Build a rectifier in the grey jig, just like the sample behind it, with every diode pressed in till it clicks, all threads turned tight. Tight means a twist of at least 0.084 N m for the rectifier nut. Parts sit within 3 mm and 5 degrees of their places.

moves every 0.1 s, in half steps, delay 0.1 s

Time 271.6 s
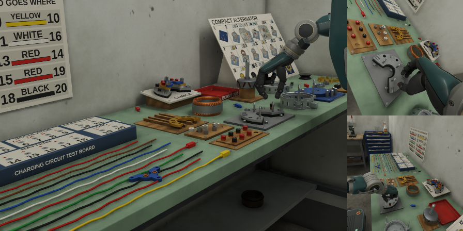C515 R575575577500600500402500518021t515529625i524565626m506565626r490540566l479539560e672507543

R437498405500510500500
R437500405500512500500
R437500407500512500500
R437500407500512500500e438500533
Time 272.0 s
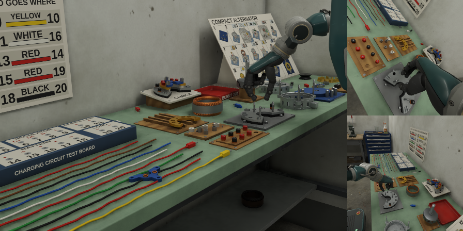C515 R560573556500600500403500526021t515528625i524565626m506565626r490540566l479539560e663508549

R437500405500512500500
R439502409500510500500
R450522420500510500500
R461542438500508502500
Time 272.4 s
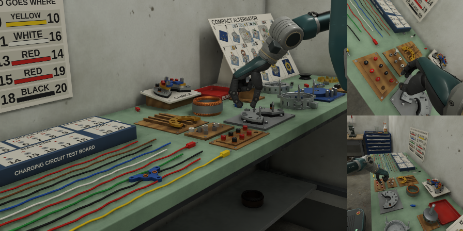C515 R547574538500600500406500533021t515528625i524565626m506565626r490540566l479539560e645510555

R478546463
R491538484
R500522494
hold
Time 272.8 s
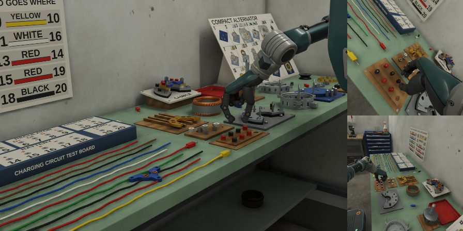C515 R543583531500600500407500536021t515528625i524565626m506565626r490540566l479539560e639514556

hold
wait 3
R500500500
hold
hold
